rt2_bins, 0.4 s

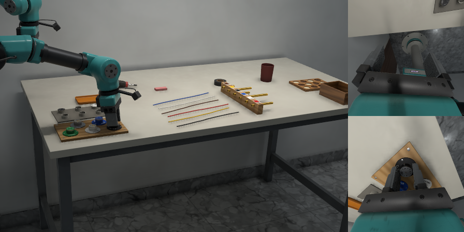R 847 -2 38, 13 -3 -99, -23 -97 0, 31. L 538 282 215, 0 0 -100, 0 -100 0, 94. Camera 833 -1523 674, 14 92 -38, 99 -14 4

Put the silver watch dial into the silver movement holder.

0 128 128 128 128 128 128 198 128 128 128 128 128 128 0
